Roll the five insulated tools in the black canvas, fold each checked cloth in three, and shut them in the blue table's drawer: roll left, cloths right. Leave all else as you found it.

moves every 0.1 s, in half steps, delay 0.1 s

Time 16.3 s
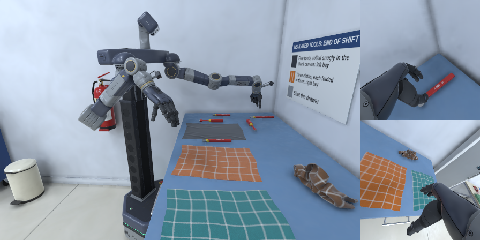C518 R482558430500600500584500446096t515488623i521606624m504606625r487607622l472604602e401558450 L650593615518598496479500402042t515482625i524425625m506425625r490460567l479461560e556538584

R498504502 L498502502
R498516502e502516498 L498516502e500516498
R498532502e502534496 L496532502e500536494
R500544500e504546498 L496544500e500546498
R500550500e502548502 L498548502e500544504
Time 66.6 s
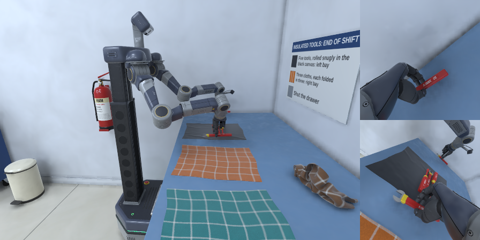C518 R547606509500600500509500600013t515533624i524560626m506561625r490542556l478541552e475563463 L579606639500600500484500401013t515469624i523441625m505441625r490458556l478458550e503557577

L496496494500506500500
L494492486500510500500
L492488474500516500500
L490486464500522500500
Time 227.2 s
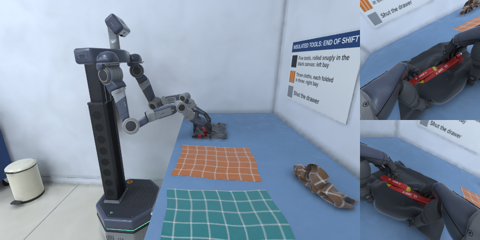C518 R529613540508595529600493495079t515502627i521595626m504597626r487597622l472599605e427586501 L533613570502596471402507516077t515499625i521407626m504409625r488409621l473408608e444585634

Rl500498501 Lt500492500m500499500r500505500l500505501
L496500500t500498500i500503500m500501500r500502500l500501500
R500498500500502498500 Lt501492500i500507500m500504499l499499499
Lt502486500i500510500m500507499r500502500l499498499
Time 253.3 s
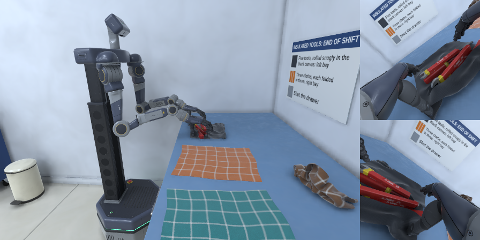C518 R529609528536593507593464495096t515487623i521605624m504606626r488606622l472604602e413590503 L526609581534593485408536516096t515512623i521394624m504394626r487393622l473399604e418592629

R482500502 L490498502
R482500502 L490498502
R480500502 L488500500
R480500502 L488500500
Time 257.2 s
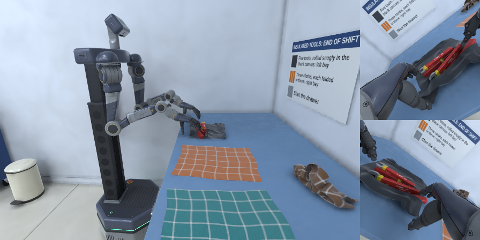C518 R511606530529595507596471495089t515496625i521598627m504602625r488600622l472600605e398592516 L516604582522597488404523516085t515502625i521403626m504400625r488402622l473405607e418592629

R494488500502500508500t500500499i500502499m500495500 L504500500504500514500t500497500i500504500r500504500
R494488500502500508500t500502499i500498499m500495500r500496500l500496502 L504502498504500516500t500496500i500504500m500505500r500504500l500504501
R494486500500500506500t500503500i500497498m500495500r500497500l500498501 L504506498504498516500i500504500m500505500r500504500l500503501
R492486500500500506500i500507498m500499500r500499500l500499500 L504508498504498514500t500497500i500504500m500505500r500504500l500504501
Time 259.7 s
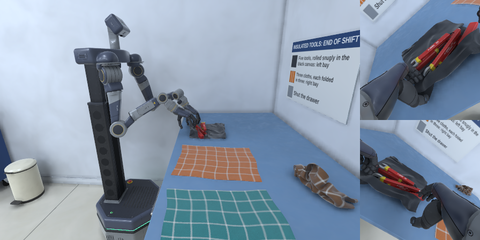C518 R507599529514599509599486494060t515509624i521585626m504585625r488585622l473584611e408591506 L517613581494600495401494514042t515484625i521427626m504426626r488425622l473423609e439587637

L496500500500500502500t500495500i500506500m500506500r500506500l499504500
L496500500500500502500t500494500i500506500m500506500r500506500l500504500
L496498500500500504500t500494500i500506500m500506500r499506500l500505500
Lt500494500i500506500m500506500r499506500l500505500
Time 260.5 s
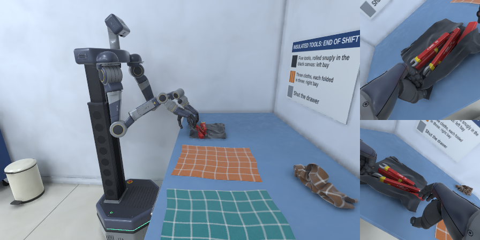C518 R507599529514599509599486494060t515509624i521585626m504585625r488585622l473584611e408591506 L517613581491599495401492514013t515470625i521443626m504442626r487441622l472435609e440586637

Lt500494500i500506500m500505500r500506499l500506500
Li500505500m500504500r500506500l500506500
Lt500496500i500506499m500505500r500505500l500506500
Lt500494500m500505500r500505500l500506500
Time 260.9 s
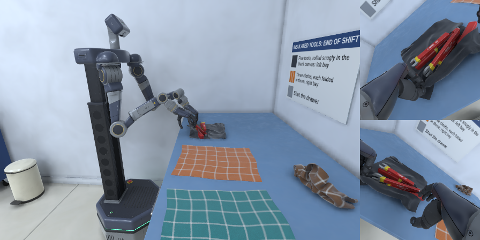C518 R507599529514599509599486494060t515509624i521585626m504585625r488585622l473584611e408591506 L516613581491599495401491514000t515464625i521449626m504448625r487449622l472443610e440586637

Lt500493500m500505500l500506500
Lt500492500l500506500
Lt501490497i499505498m500503498
Lt502483493i499510496m501506497
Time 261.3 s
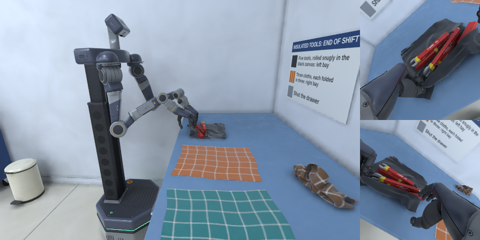C518 R507599529514599509599486494060t515509624i521585626m504585625r488585622l473584611e408591506 L516613581491599495401491514000t514462626i522450626m504451627r487453622l472450610e440586637

Lt503477491i498513495m501508496
hold
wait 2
L498496500
L498494502
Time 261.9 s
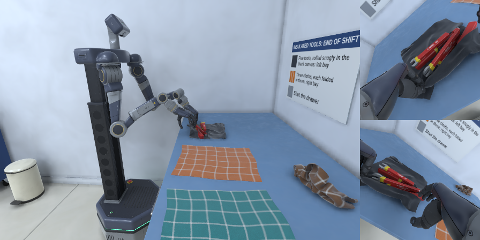C518 R507599529514599509599486494060t515509624i521585626m504585625r488585622l473584611e408591506 L516613581491599495401491514000t514462626i521451625m504451626r487453622l472451610e440586637

L496490502
L496484502
L494480500
L492478500
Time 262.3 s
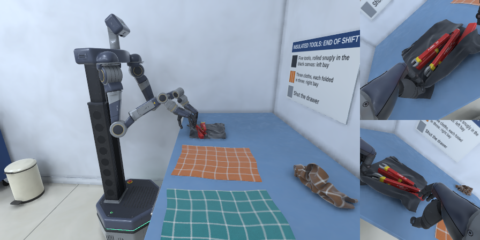C518 R507599529514599509599486494060t515509624i521585626m504585625r488585622l473584611e408591506 L516611582491599495401491514000t514462626i521451625m504451626r487453622l472451610e441586638

L492478502500500498500
L492478504500500494500
L488480504500500492500e492502506
L488480502500500492500e490502504
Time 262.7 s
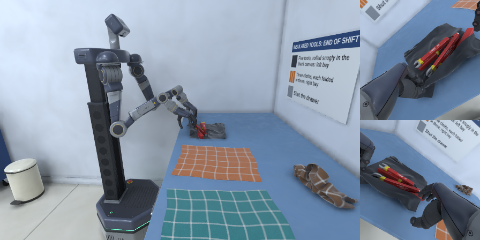C518 R507599529514599509599486494060t515509624i521585626m504585625r488585622l473584611e408591506 L515606582493600495401494514000t514462626i521451625m504451626r487453622l472451610e440586638

L488482504500500494500e488504500
L490486504500500494500e488504498
L492490502
L494492500500500498500
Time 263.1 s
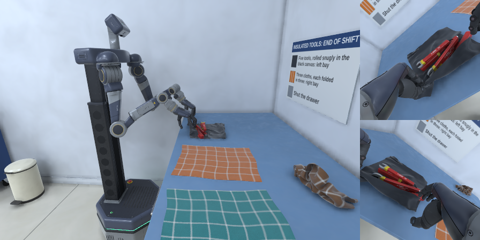C518 R507599529514599509599486494060t515509624i521585626m504585625r488585622l473584611e408591506 L513603583498600495401499514000t514462626i521451625m504451626r487453622l472451610e438587638

hold
hold
hold
hold
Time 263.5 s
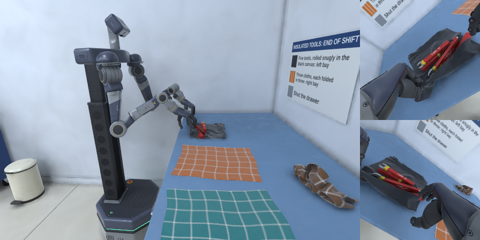C518 R507599529514599509599486494060t515509624i521585626m504585625r488585622l473584611e408591506 L513602583499600495401500514000t514462626i521451625m504451626r487453622l472451610e437587638

hold
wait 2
L494496502498500498500
L492494502
L490492502500500496500
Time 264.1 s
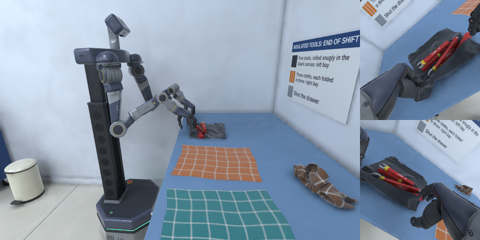C518 R507599529514599509599486494060t515509624i521585626m504585625r488585622l473584611e408591506 L512602583499600495401500514000t514462626i521450625m504451626r487453622l472451610e436587638

L488490504500500494500
L484488504500500494500
L482484504500500494500
L480484504500500494500
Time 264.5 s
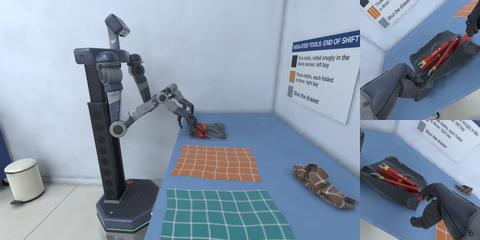C518 R507599529514599509599486494060t515509624i521585626m504585625r488585622l473584611e408591506 L510600583503600494401504514000t514462626i521450625m504452626r487453622l472451610e433589637

L482486504500500494500
L484486504498500494500
L486488504500500494500
L488490502500500496500
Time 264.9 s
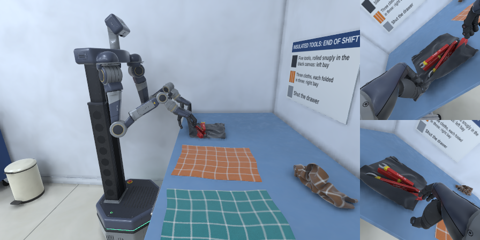C518 R507599529514599509599486494060t515509624i521585626m504585625r488585622l473584611e408591506 L507597584508600494401509514000t514462626i521450625m504451626r487453622l472451610e427590635

L492492502
hold
hold
hold
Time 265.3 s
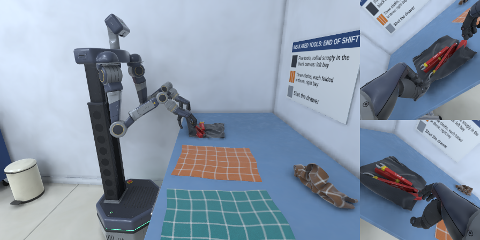C518 R507599529514599509599486494060t515509624i521585626m504585625r488585622l473584611e408591506 L506596585510599494402510514000t514462626i521450625m504451626r487453622l472451610e425591634

hold
hold
hold
hold
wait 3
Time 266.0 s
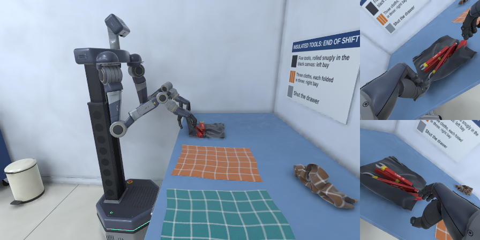C518 R507599529514599509599486494060t515509624i521585626m504585625r488585622l473584611e408591506 L506596585509599494402510514000t514462626i521450625m504451626r487453622l472451610e425591634

hold
R500498502500500502500i500499500m500499500r500499500l499503499
R504498504500500506500t500502500i500498500m500498500r500498500
R508498508502500508500t500505500l499501498
R510496510502500512500t500503500i500497500m500497500r500497500l499504498
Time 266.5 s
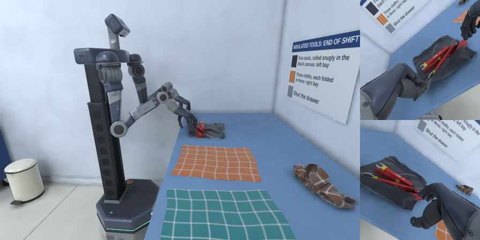C518 R507599530512599509599488494059t515510624i521584626m504584625r488584622l473583611e411591504 L506596585509599494402510514000t514462626i521450625m504451626r487453622l472451610e425591634

R512496512502500516500t500504500m500498500l499499499
R514494516502500516500t500509499i500494499m500496499r500496500l500496500
R516494516502500516500t500501500i500499500m500499500
R516492516502500518500t500506500i500496500m500497500r500496500l500496500
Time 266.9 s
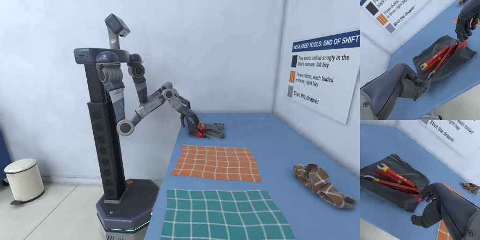C518 R510599533502599510600499494049t515516624i521580625m504581625r488581622l473583609e422587498 L506596585509599494402510514000t514462626i521450625m504451626r487453622l472451610e425591634

R516494516502500518500t500499500i500498500m500497500l500499500
R516494516502500518500t500503500m500499500r500497500l500497500
R514494514502500516500t500509499i500495500m500497500
R512494512500500512500t500501500i500499500m500499500r500498500
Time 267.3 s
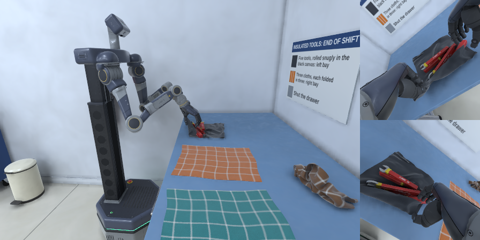C518 R513598536488599512599513494043t515519624i521576625m504578625r488577622l473579610e435581495 L506596585509599494402510514000t514462626i521450625m504451626r487453622l472451610e425591634

R506496508500500508500t500504500i500497500m500497500
R504496506502500506500t500495500i500501500
hold
Ri500501500
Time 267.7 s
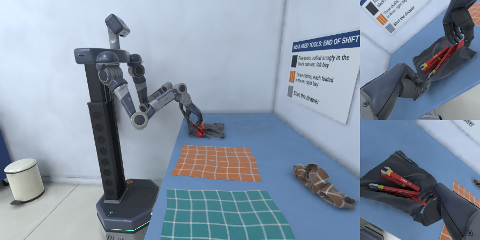C518 R515597538480597513598521494036t515523624i521574625m504575625r488575622l473577610e441578495 L506596585509599494402510514000t514462626i521450625m504451626r487453622l472451610e425591634

hold
hold
R496498506500498498500
R496498514500496496500r500499500l500499500
R494500524502492494500t500505500i500498500m500499500
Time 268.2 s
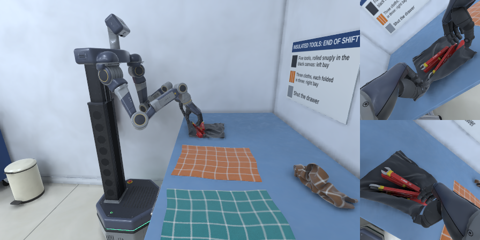C518 R516597538480597513598521495041t515519624i521575625m504574625r488575622l473577610e441578495 L506596585509599494402510514000t514462626i521450625m504451626r487453622l472451610e425591634

R492502530504490494500t500502500l500499500
R490502536504488492500t500505500i500497500m500498500l500499500
R490502540504486490500t500500501i500499500r499499500l500498500
R492504538506486488500t500503500i500499500e488508502
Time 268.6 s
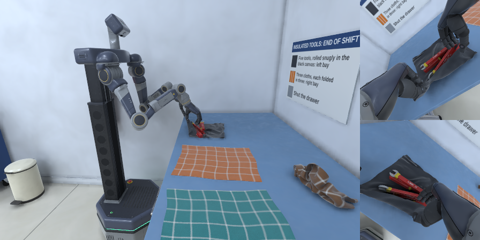C518 R515597545484598514599516503036t515522624i521572625m504573625r488574622l473576609e440579497 L506596585509599494402510514000t514462626i521450625m504451626r487453622l472451610e425591634

R492506534506486488500t500499500r500498500
R492506530506484488500m500499500
R492506528506484490500t499500500m499500500r500498500l499499500
R492508522506486490500t500505499i500498500m500499500
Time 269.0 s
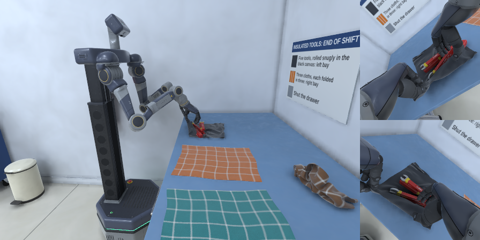C518 R514599553491598516599507514034t515523624i521571625m504572625r488572622l473575609e437582497 L506596585509599494402510514000t514462626i521450625m504451626r487453622l472451610e425591634

R494508516504486488500t500501500i500499500m500499500l500498500
R496508508504488490500t500503500i500499500
R496508504504490492500t500498500
R496512502t500498500
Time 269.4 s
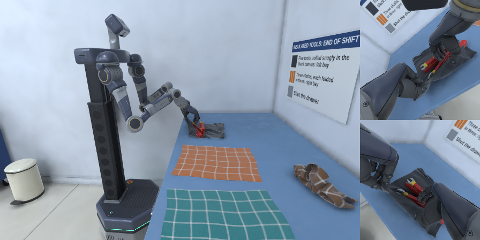C518 R513601556496598519597499525030t515525624i521570625m504571625r487571622l473573610e432584498 L506596585509599494402510514000t514462626i521450625m504451626r487453622l472451610e425591634

R498514500
R498516498500500500500
R498516500
R498516500
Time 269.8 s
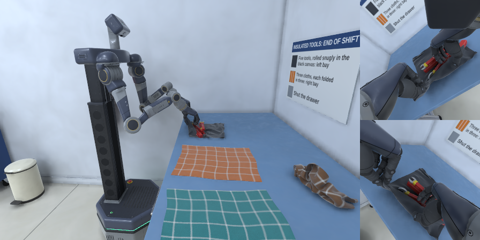C518 R513604557498598520596497527032t515523624i521570625m504571625r487571622l473573610e429585498 L506596585509599494402510514000t514462626i521450625m504451626r487453622l472451610e425591634

R496514500
R498510500
R498506500
hold
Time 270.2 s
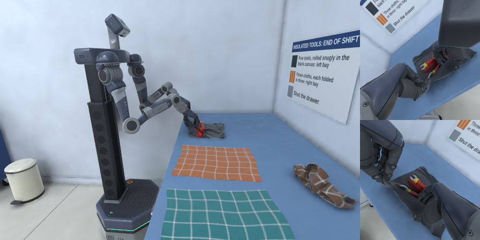C518 R513607557498598519596497527032t515523624i521570625m504571625r487571622l473573610e427586499 L506596585509599494402510514000t514462626i521450625m504451626r487453622l472451610e425591634

hold
hold
hold
R496500500t500504500i500496500m500495500r500495500l500496500 L496500500494502498500
R494500500 L496500500490502498500
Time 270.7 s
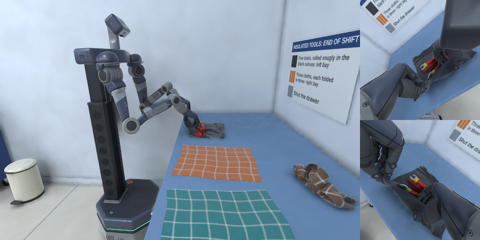C518 R513608556498598520596497527032t515524624i521570625m504570625r487571622l473572610e427586499 L506596585510599493402510514000t514462626i521450625m504451626r487453622l472451610e425591634

R492500498i500496500m500495500r500495500l500495500 L496498500488502500500
Rt500503500i500496500m500495500r500495500l500495500 L498498500488502500500
R494500498t500503500i500496500m500495500r500495500l500495500 L498498500486500498500
Ri500496500m500495500r500495500l500494500 L498498500486500498500
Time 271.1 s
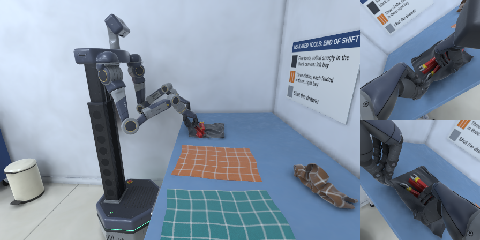C518 R512608556498598520596497527021t515528624i521564625m504563625r487564622l473566610e426587499 L505596584510598484402512515000t514462626i521450625m504451626r487453622l472451610e420592631

R492498498t500503500i500496500m500495500r500495500l500494500 L496498500488502500500
Rt500503500i500496500m500495500r500494500l500494500 L498498500488502500500
R494498500t500504500i500496500m500495500r500494500l500494500
R494500500t500504500i500495500m500495500r500494500l500494500
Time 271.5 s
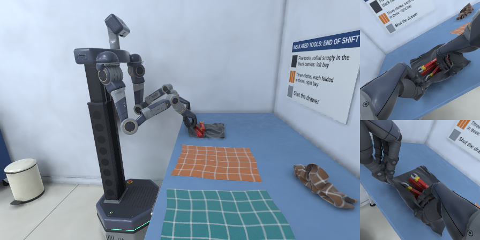C518 R511608556498598520596497527011t515532624i521559625m504557625r487557622l473558610e425587500 L505596584510596475402514514000t514462626i521450625m504451626r487453622l472451610e415592627

Rt500504500i500495500m500495500r500494500l500494500
R496498500t500504500i500495500m500495500r500494500l500494499
Rt500504500i500495500m500495500r500495500
Rt500504501i500495500m500495500
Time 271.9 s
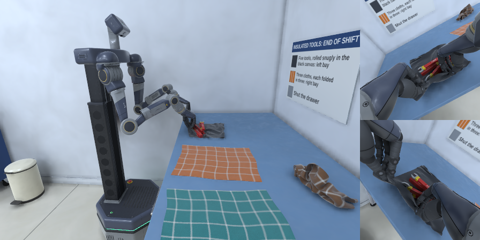C518 R510608556498598520596497527000t515537624i521553626m504551626r487549622l473550609e424587500 L506596584510596475402514514000t514462626i521450625m504451626r487453622l472451610e414592627

Rt499504500i500494499l500499500
Rt500506500
Rt500508499
Rt500506499i500498499
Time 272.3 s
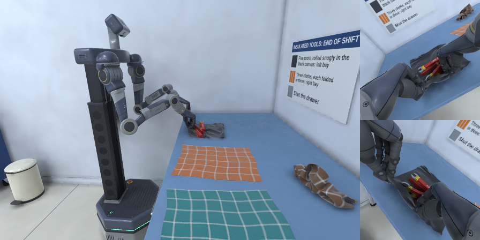C518 R510608556498598520596497527000t515538626i521550626m504548626r487547622l473549609e424587500 L505596584510596475402514514000t514462626i521450625m504451626r487453622l472451610e414592627

Rt501510496i499494498m500497498
Rt501516493i499490496m501495497
Rt502520492i499487495m501494497
hold
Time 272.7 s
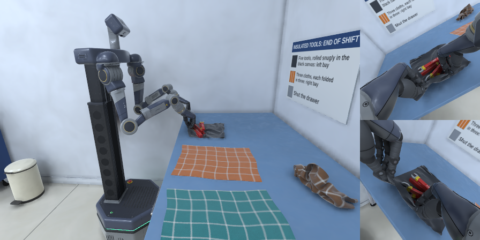C518 R510608556498598520596497527000t515540625i521550626m504547626r487547622l473549609e424587500 L506596584510596475402514514000t514462626i521450625m504451626r487453622l472451610e414592627

hold
Le494500490
hold
L496500500
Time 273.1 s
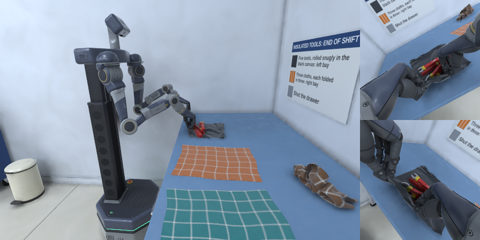C518 R510608556498598520596497527000t516540625i523550626m504546626r487547622l473549609e424587500 L505596584510596475402514514000t514462626i521450625m504451626r487453622l472451610e414592626

hold
R494496500502502498500 L494500502498500498500
R490494500502504496500 L492502502498500496500
R488492500502506494500 L490504502500500494500
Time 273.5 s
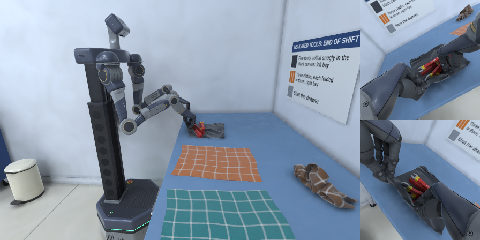C518 R510607556499598520596496526000t516540625i523550626m504546626r487547622l473549609e423588500 L505596584511596474402515514000t514462626i521450625m504451626r487453622l472451610e412592625

R484492498504506490500 L488506500500500494500
R482492498504508488500 L486510500498500494500e462496476
R480492500504508488500 L486512502498500492500
R480492500504510490500 L486512502498502492500
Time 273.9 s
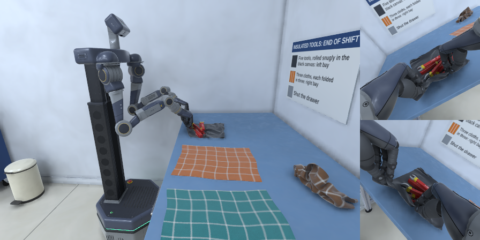C518 R507606556507597523597488521000t516540625i523550626m504546626r487547622l473549609e415590504 L503598584515595473403519514000t514462626i521450625m504451626r487453622l472451610e405592619

R480494498506510490500 L488512502498500492500
R480496498506508488500 L488512502498500492500
R480500500504508488500 L486512502498500492500
R480502500502508490500 L486512502498500492500
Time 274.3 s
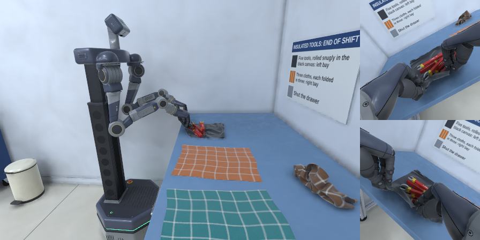C518 R503605556517595526597479514000t516540625i523550626m504546626r487547622l473549609e403592512 L501601584521594472404525514000t514462626i521450625m504451626r487453622l472451610e395589613

R480502500502508490500 L488514502498500492500
R480502498504508488500 L488516502498500492500
R480506500504508488500e441486557 L488516502498500492500
R480508500504508490500e445482555 L488516500498502492500
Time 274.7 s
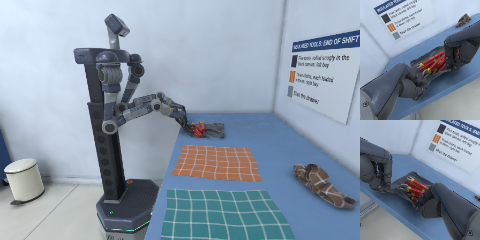C518 R499606555526593527595471507000t516541625i523550626m504546626r487547622l473549609e390591522 L499604585526592470406531513000t514462626i521450625m504451626r487453622l472451610e387586609

R482508500502506490500 L488514502498502492500
R484508498502506492500 L490512502498500494500
R486508498502504494500 L492510502498500494500
R490506498502504496500 L494506500
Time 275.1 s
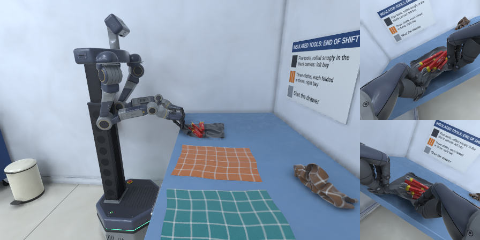C518 R496608555534590527593465502000t516541625i523550626m504546626r487547622l473549609e380587532 L497607585531590469408536514000t514462626i521450625m504451626r487453622l472451610e382583607

R492504500 L496504500500500498500
R496500500500500498500
hold
hold
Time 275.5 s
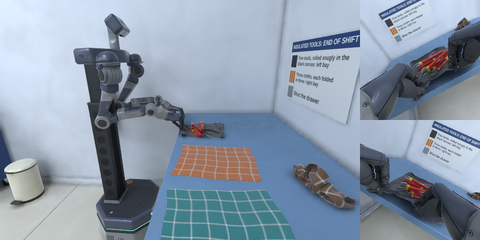C518 R495608555536589527593463501000t516541625i523550626m504546626r487547622l473549609e377586533 L497608585532589469408538514000t514462626i521450625m504451626r487453622l472451610e380582608

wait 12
R494502502 L496500502500500498500
R492504500500500496500 L494504502500500496500
R490506500500502494500 L492508500500500494500
R488508500500502492500 L492508500500500492500
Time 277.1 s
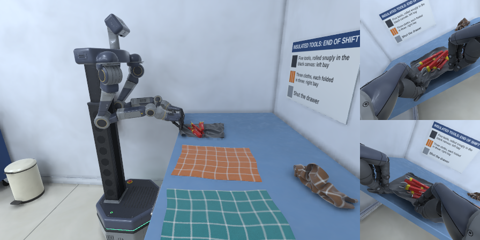C518 R495609555537589527592462501000t516541625i523550626m504547626r487547622l473549609e375585534 L496609585533589469409539514000t514462626i521450625m504451626r487453622l472451610e379582608

R484512500500502490500 L490510502498500490500
R482514500500502488500 L488512502498500488500
R484512500500502488500 L488512502498500488500
R486510498500504488500 L490510504500500488500t503478491
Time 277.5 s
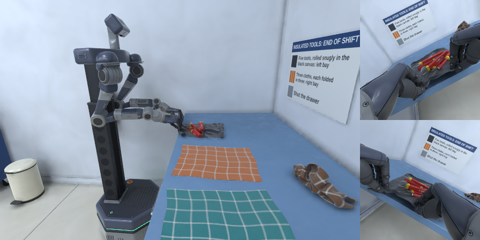C518 R492611555544586526589455499000t516541625i523550626m504547626r487547622l473549609e370582534 L495611585539586468412545513000t514462626i521450625m504451626r487453622l472451610e375580611

R488508498t501514495i497493497m500499498r500503500l499502500 L492510506500500492500t502483494i499507497m500503497r500498500l500497500
R492506500500502496500t500506498i498499499m500503499r500505500l499504500 L494508506t502491497i500500499m500499499r500496500l500495500
R494506500t500493500i499510501m500512500r500511500l500512501 L496504504500500498500t501503499i500490501m500489500r500488500l500490500
R494506498500500498500t500498500i500503499m500506500r500505500l500506500 L494504502t502497499i501495500m500495500r500495500l500495500
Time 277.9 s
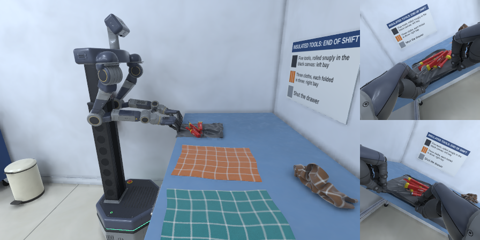C518 R490613555549583525586450497000t515542624i521552626m504548625r487550622l472551609e366580533 L493613587544583467415551513000t514463626i520451625m504451626r487451621l473449610e372579616

R496504498500502498500t500489500i499510499m500513500r501507499l500509500 L494506502500500498500t501507499i500493497m500488499r500490500l500490500
R496504498t500496500i500503499m500504500r500504500l500503500 L496504500t500502500i500496500m500497500r500497500l500496500
R496502498498502498500t500491500i500509500m500509500r500510500l500509500 L496502502500498498500t500510500i500489501m500491500r500491500l500494500
R494502500t500496500i500503500m500503500r500506500l500505500 L496502504t500505500i500494501m500497500r500496500l500495500
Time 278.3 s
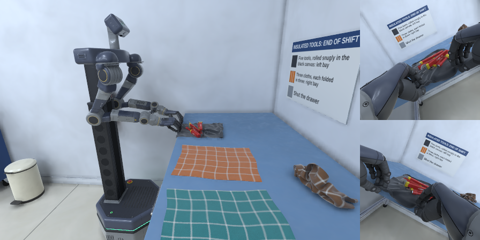C518 R490614555551583525586449496012t515533624i521560625m504561625r488559621l472561609e365580533 L493614587546583467415552513010t515465624i521442624m504440625r487440621l473438610e372579619

R492502500500500498500t500492500i500508500m500507500r500509500l500508500 L494502504500500498500t500509500i500491500m500492500r500491500l500490500
R492500498t500497500i500503500m500503500r500503500l500504500 L492500504t500502500i500498500m500498500r500497500l500496500
R486498496498502502500t500493500i500507500m500507500r500507500l500507500 L486500506502500502500t500507500i500493500m500493500r500493500l500493500
R478496496496504504500t500497500i500503500m500503500r500503500l500503500 L478498506502498504500t500503500i500497500m500497500r500498500l500497500
